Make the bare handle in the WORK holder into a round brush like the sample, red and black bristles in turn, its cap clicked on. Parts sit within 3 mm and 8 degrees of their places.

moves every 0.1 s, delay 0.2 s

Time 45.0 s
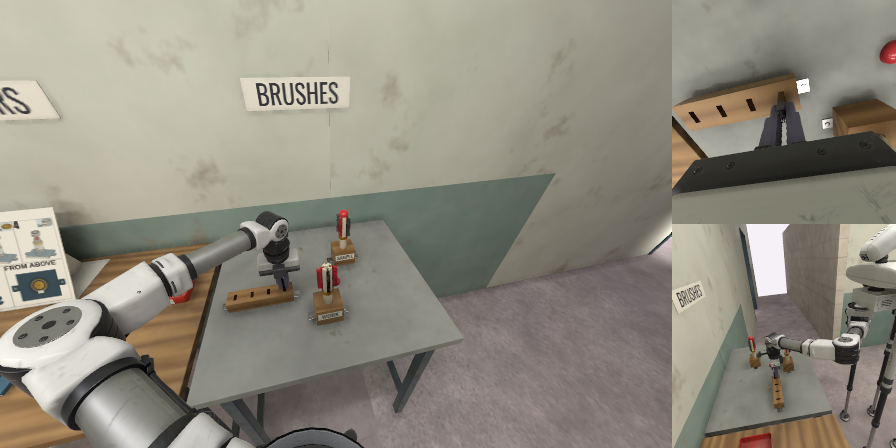C536 R462642363500600501598500522007e417572284

R500476500
R501469500500503500500
R501468500500508500500
R503468499500520500500
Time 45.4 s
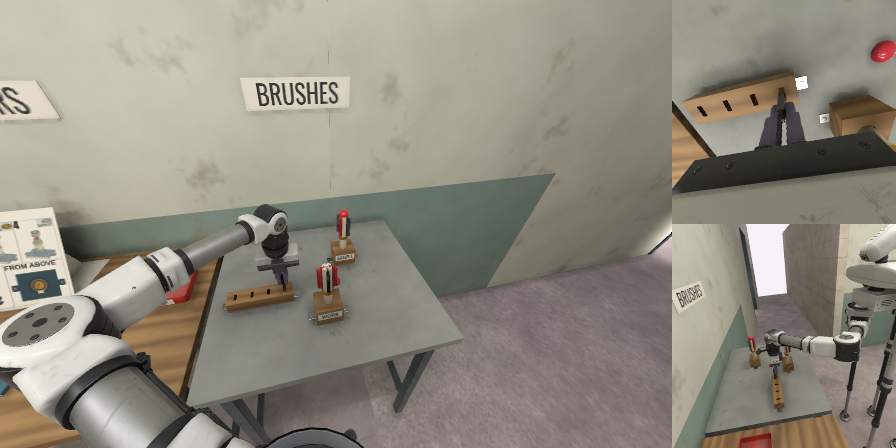C536 R462634363500600501598500520007e418567283

R505468499500533500500
R508470498500540500500
R510473498499542500500
R511476497499542500500e503500506
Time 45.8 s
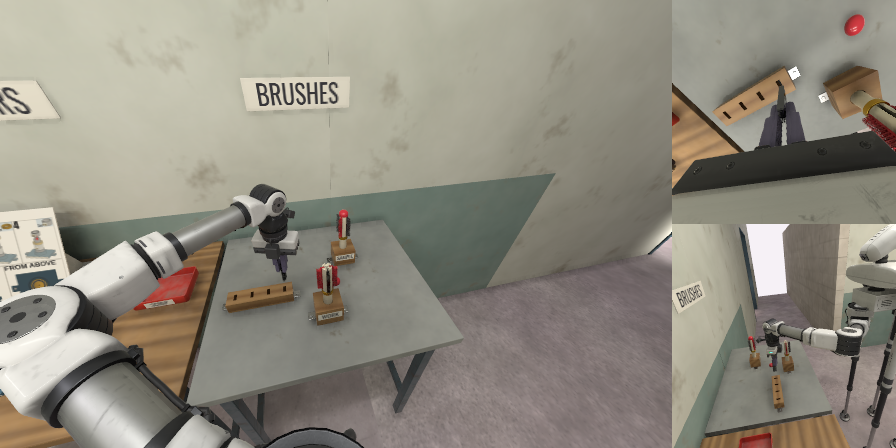C536 R464619362500600502596500471007e419562283

R512478497499542500500e503500506
R512479497499542500500
R513480498500542500500
R513481497500542500500
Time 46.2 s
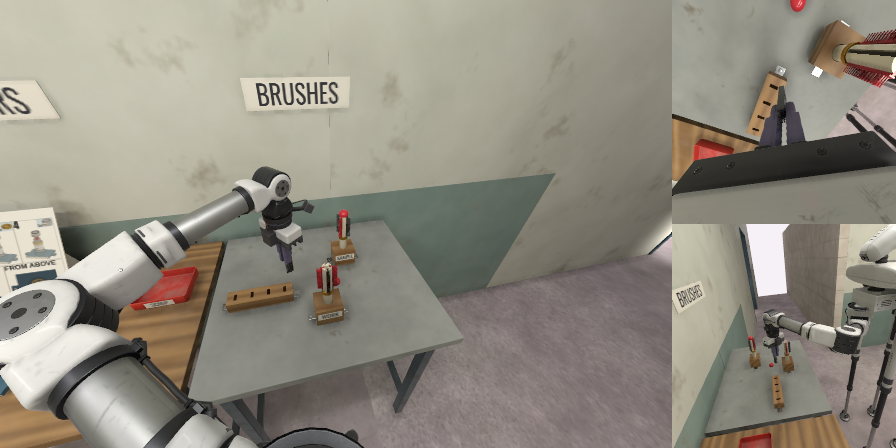C536 R469610361501600501567500425007e420561285

R514482497499542500500
R514482497499541500500e506487505
R514482497500541500500e507483504
R515482496500542500500
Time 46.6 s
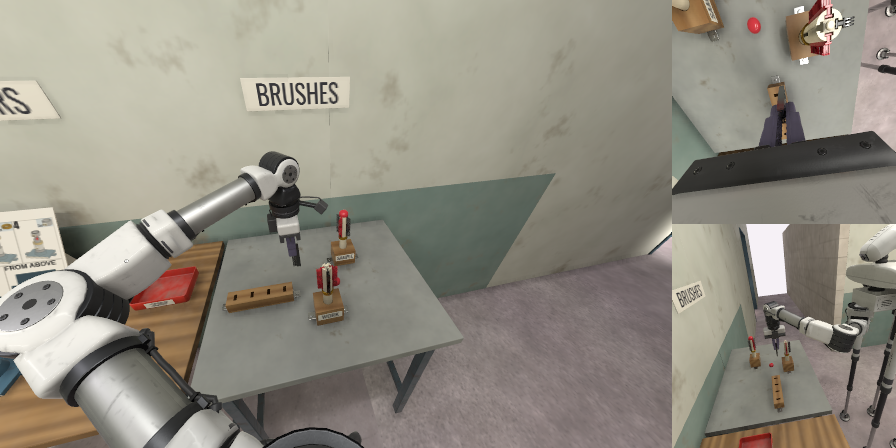C536 R474602360501600500511500401007e422559288

R516483496500542500500
R517484497500542500500e508489506
R519484496499542500500e509484505
R521483495499542500500
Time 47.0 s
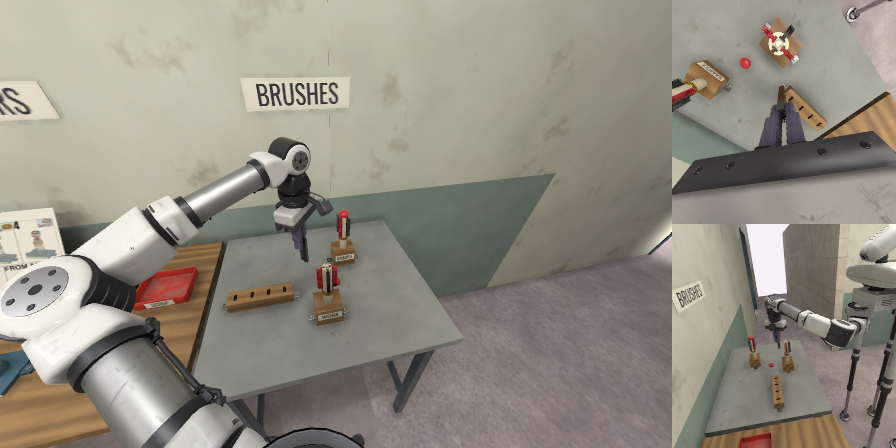C536 R481595359501600500451501413007e425555290

R522484495500541500500
R524487495500538500500
R524492495500533500500e510495511
R516501496500523500500e506492504
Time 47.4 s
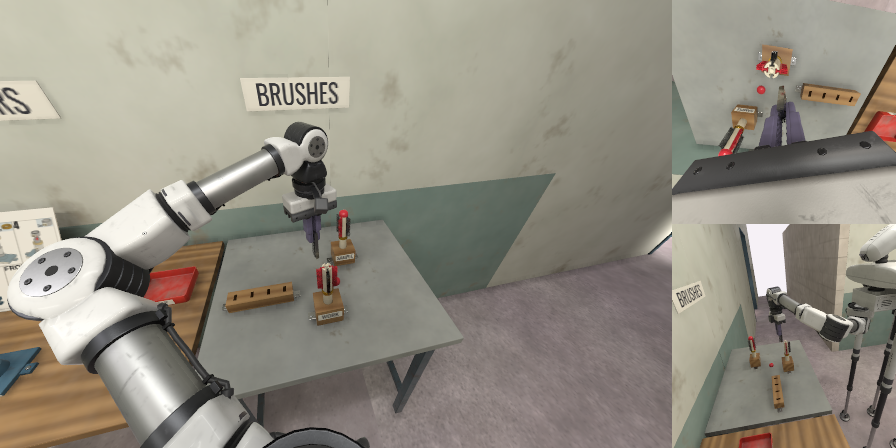C536 R491588357500600500410500456007e429553295

R507508498500512500500e502494499
R502508500500505500500e500497498
Re500500500
hold
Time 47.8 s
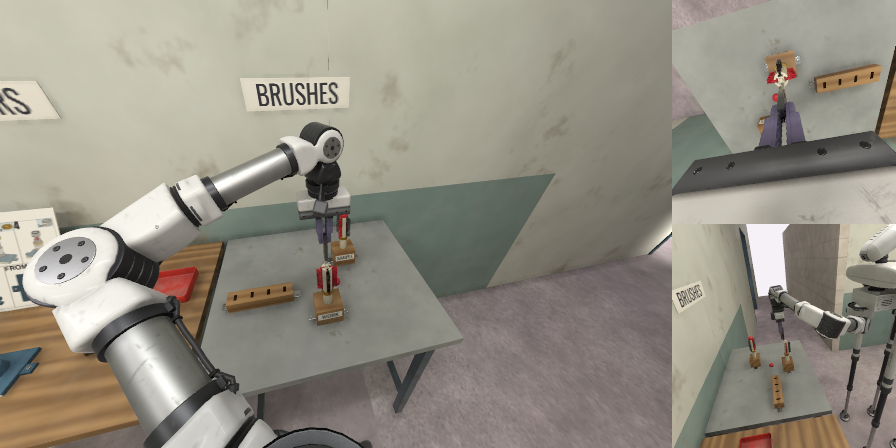C536 R495590356500600500403500478007e430550296

hold
R499503500
R499505500
R500506500
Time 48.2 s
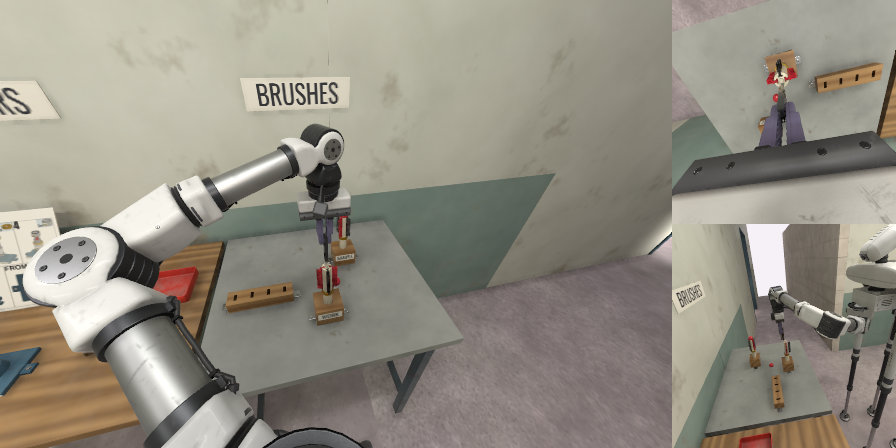C536 R495590356500600500402500478007e430551296

R500506500
R500507500
R499507500
hold
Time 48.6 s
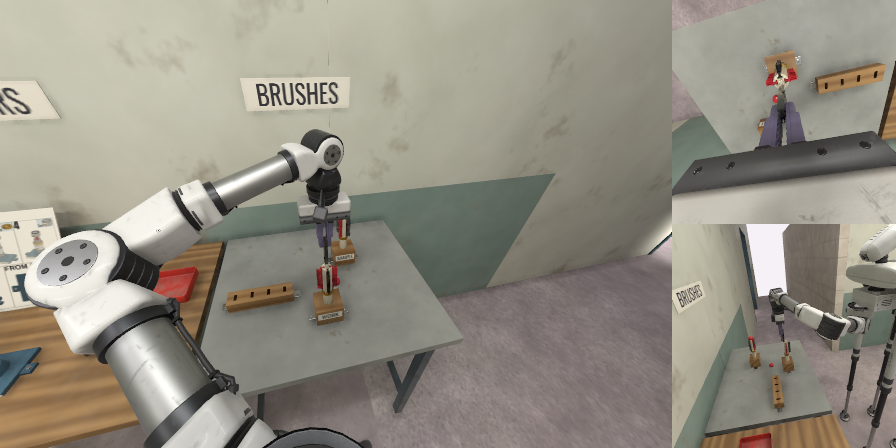C536 R495593356500600500402500478007e430552296

R500501500
hold
hold
R500510500
R500521500
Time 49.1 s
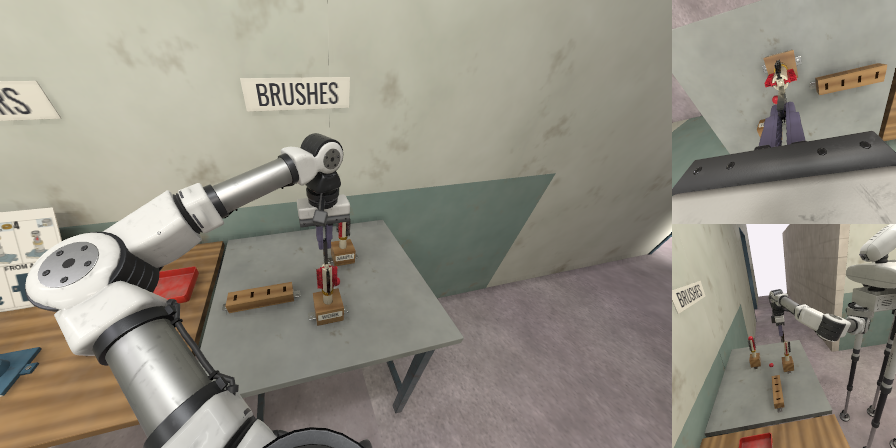C536 R495594356500600500402500478007e429553296

R500529500
R500531500
R500529500
R500523501
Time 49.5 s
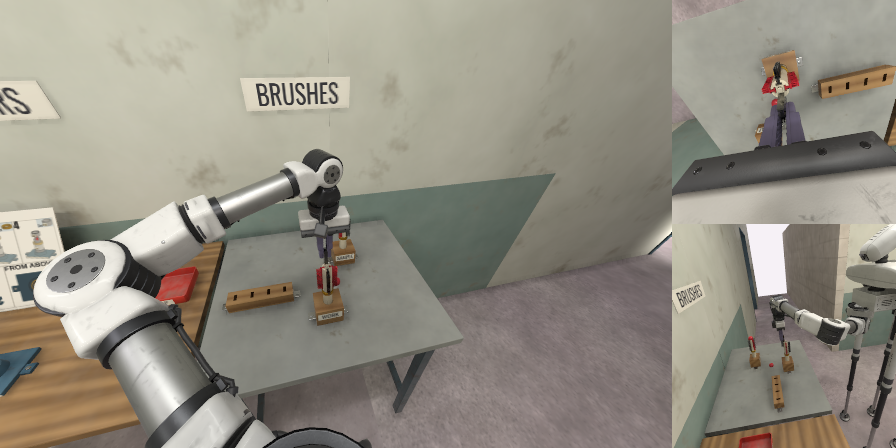C536 R495605355500600500402500478007e428558296

R500518500
R500513500
R499507500
hold
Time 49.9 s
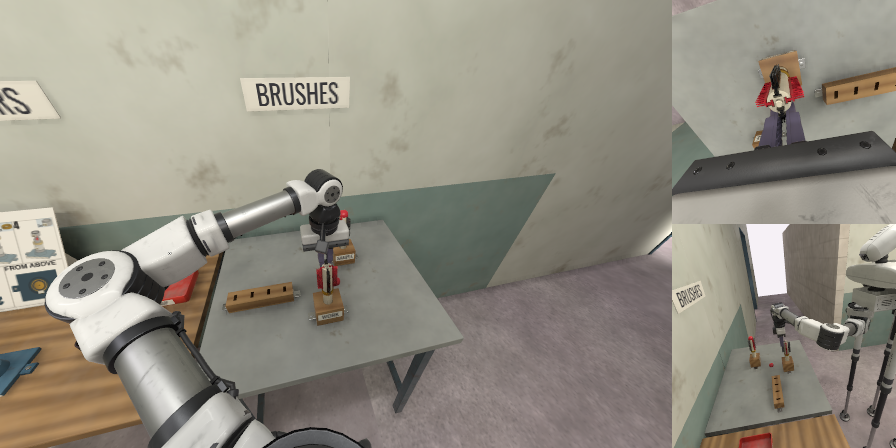C536 R495613355500600500402500478007e427562297

hold
hold
R500500500500500501540
R500500500500500501540
R500500500500500500540
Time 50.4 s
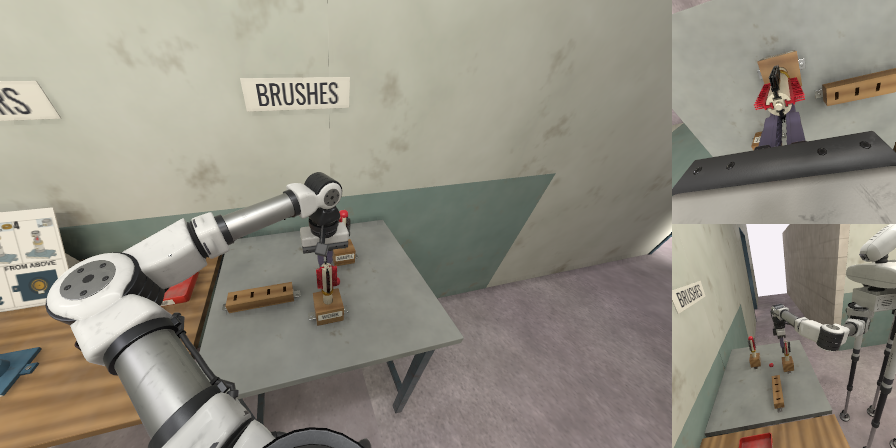C536 R495614355500600500402500478007e427562297

R500500500500500500540
hold
hold
hold
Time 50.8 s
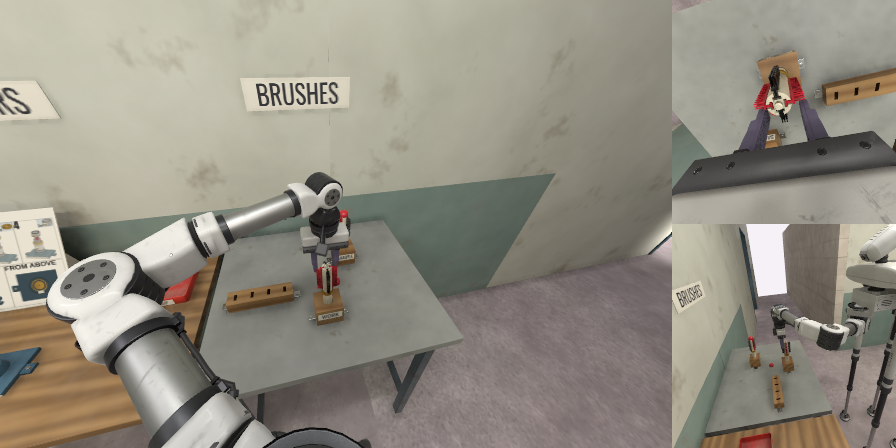C536 R495614355499600500402499478047e427562297

hold
R500494500
R500482500
R502476506500499500500
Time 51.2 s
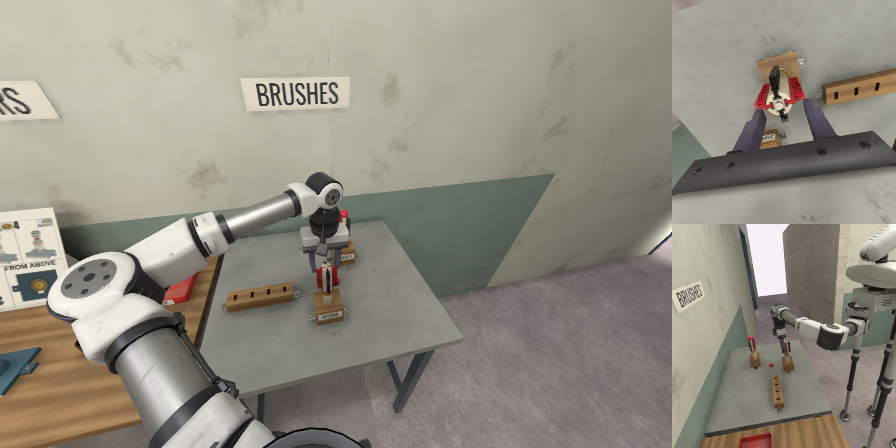C536 R495613355499600500402499478053e427562297

R505479516500496500500
R509495526500491499500
R511516533500486500500
R511532534500483500500
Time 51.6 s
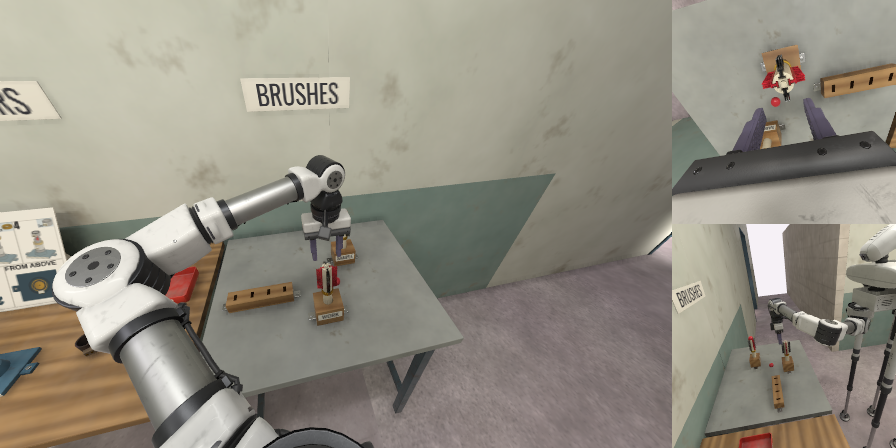C536 R497606362500600500404500471053e431558301

R510539531501482500500
R507543525501482500500
R506546520501482500500
R504548516501483500500
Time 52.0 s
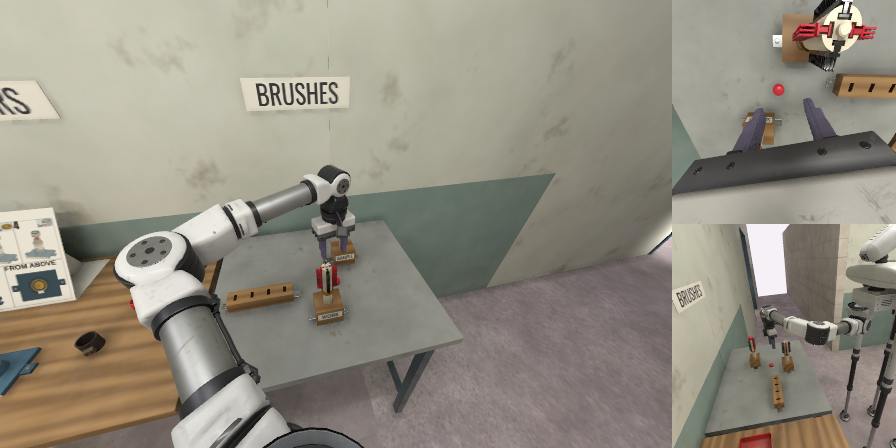C536 R501621375500600499414500448053e438564310

R503548511501485500500
R502541506501489500500
R500530503501493500500
R500518501
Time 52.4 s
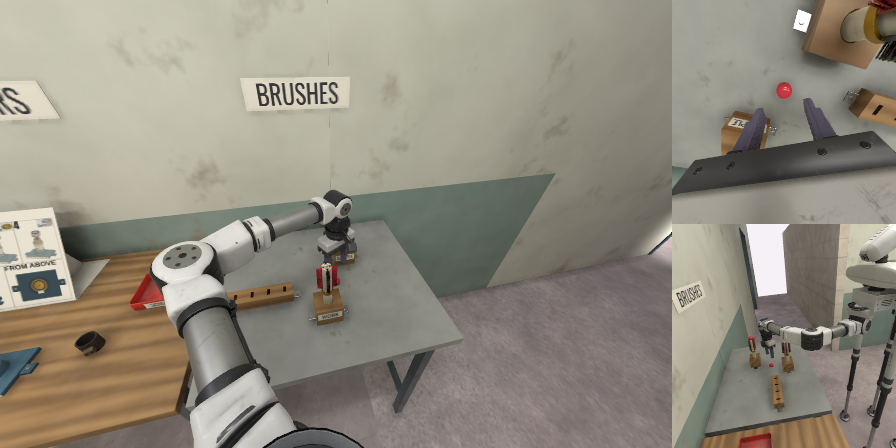C536 R502640380500600500428500431053e441573314

R500508500500499500500
hold
hold
hold
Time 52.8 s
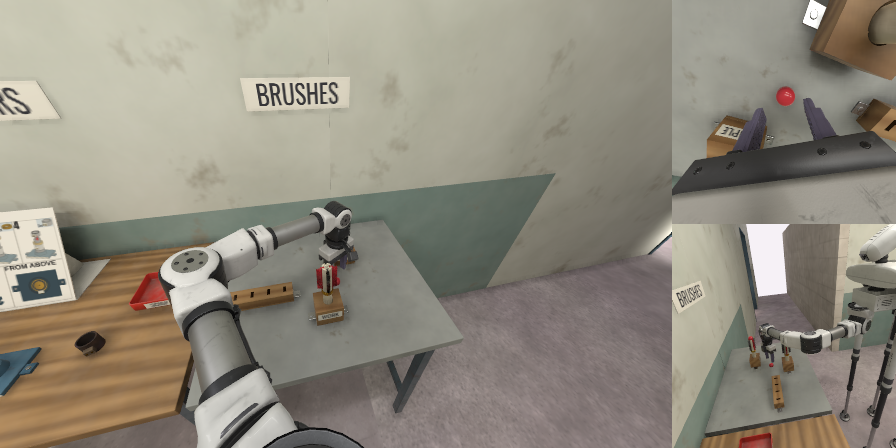C536 R502645380500600500430500429053e441576314

hold
R500507499
R499515499
R499521499
R499522500
R499519499
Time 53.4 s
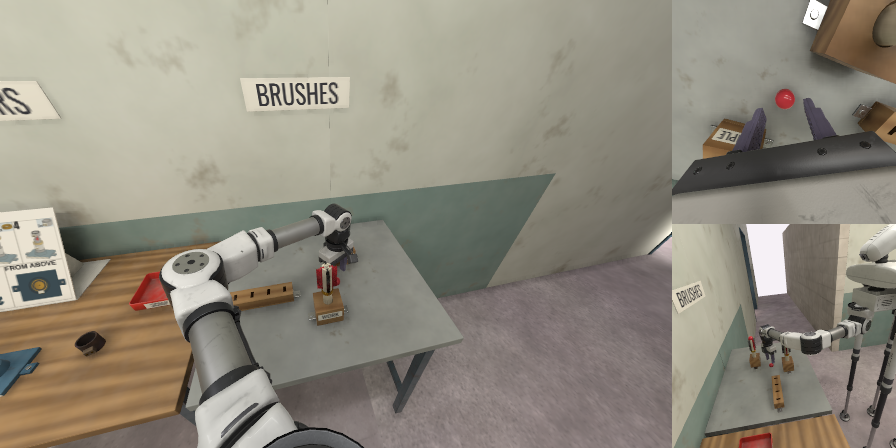C536 R502649379500600500430500429053e441578314

R500513500
R500507500
hold
hold
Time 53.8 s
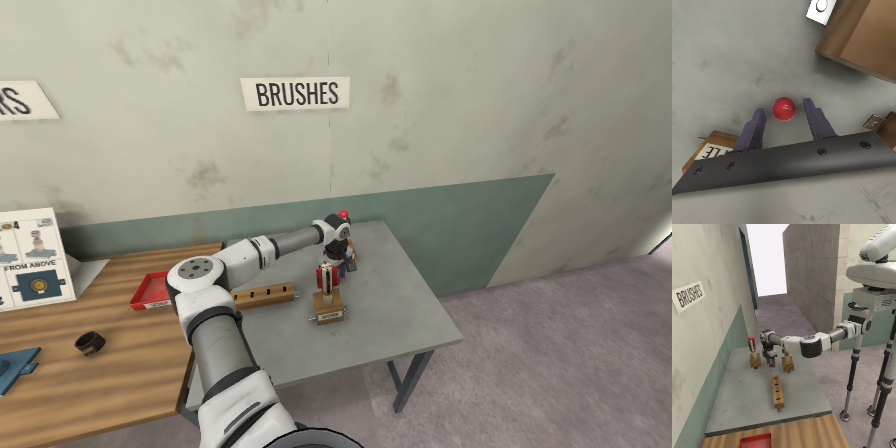C536 R502656379500600500430500429053e441581315

hold
R500500500500500500460
R500500500500500500460
R500500500500500500460
hold
R500500500500500500461
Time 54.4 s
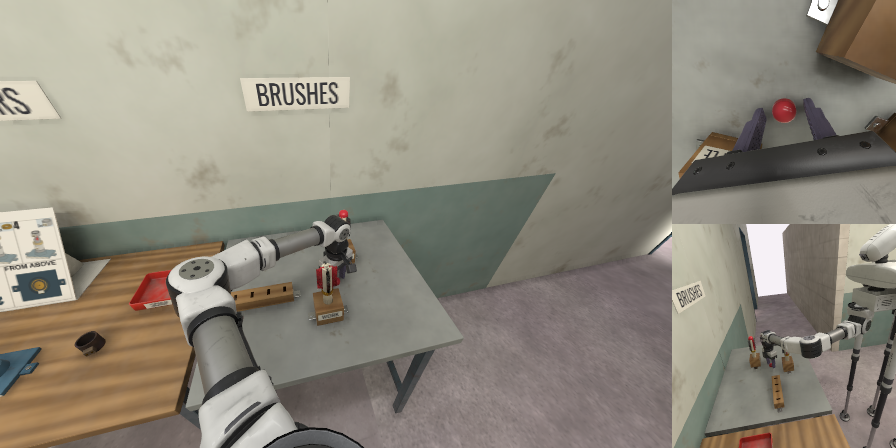C536 R502657379500600500430500429039e441581315

hold
R500493500
R500481500
R500467499
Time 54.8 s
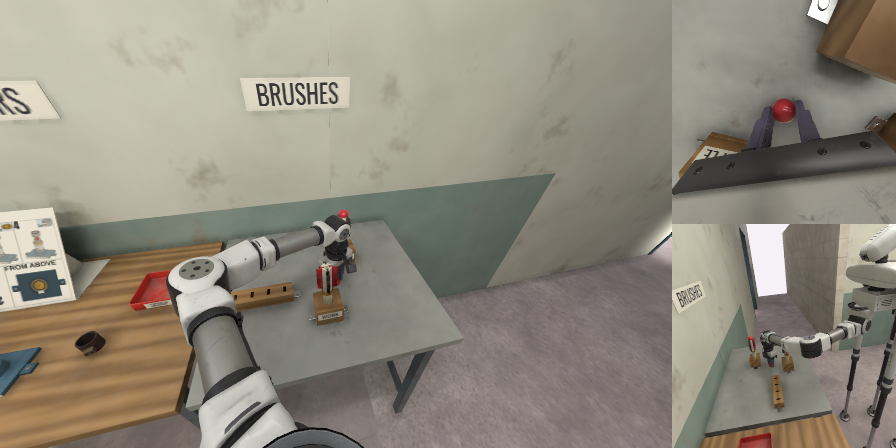C536 R502656379500600500430500429030e441581314

R500455498500501500500
R499449496500502500500
R499446494
R498446491500502499500
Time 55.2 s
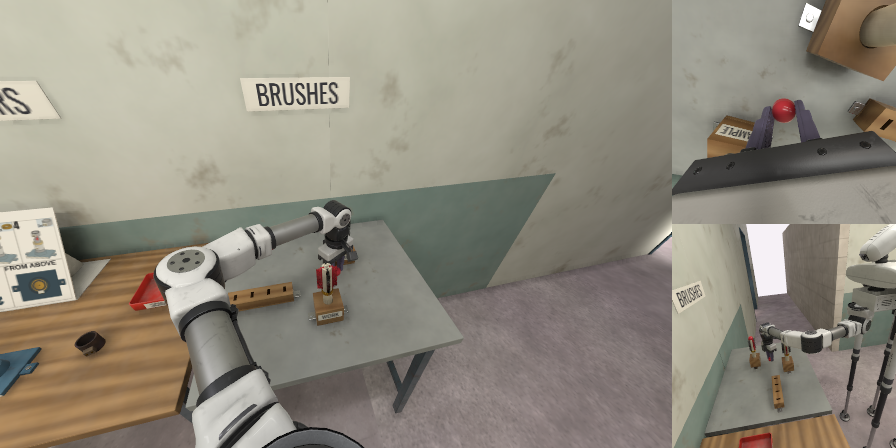C536 R502638378500600500429500430030e440572313

R498447488499502500500
R496448484499502500500
R496450480500502500500
R494453475500502500500
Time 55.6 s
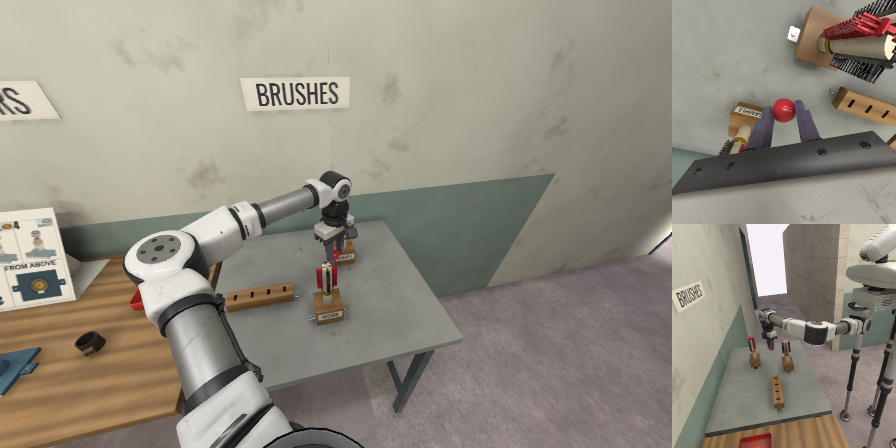C536 R501615373500600500427500432030e438560308

R492458468499503500500
R491468463
R490482460499501500500
R491497467499501500500
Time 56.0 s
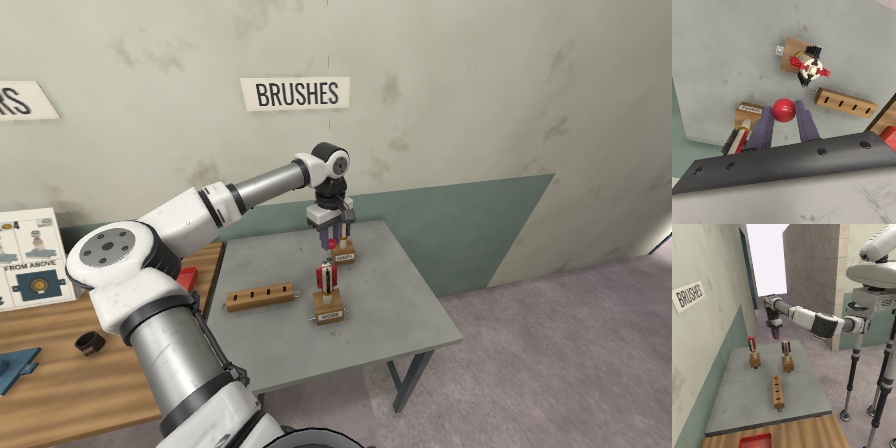C536 R498597361500600501425501434030e432551299

R495509480
R498513492
hold
hold
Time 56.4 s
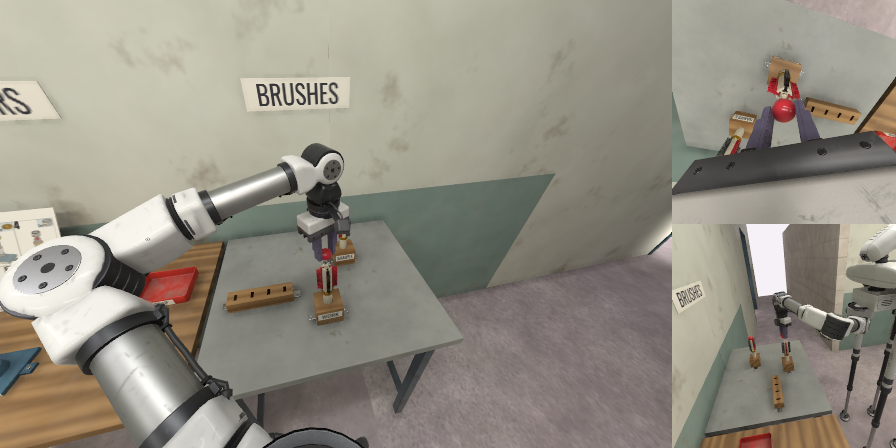C536 R495599351500600500424500435030e427552292

hold
R502507498
R503513497
R502513497
